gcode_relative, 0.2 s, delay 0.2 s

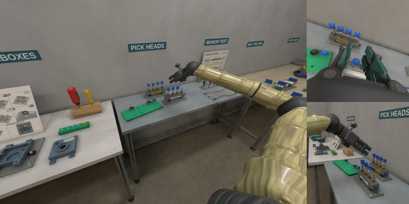R 797 -622 1068, 80 -5 -60, -6 -100 0, 36. Camera 127 -59 1425, 73 -41 -55, -50 -87 -1

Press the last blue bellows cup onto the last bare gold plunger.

G91 G1 X-0.9 Y42.3 Z-25.4 A-0.3 B0.0 C1.6 S35.7
